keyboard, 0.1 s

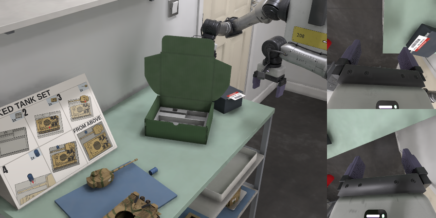R 200 725 1764, -24 94 -23, -70 0 71, 94. L 417 661 1334, 0 100 0, -70 0 72, 94. Base. Camera 832, 0 49 87, 100 -1 0

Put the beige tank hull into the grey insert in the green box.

B 27 5 -2.1
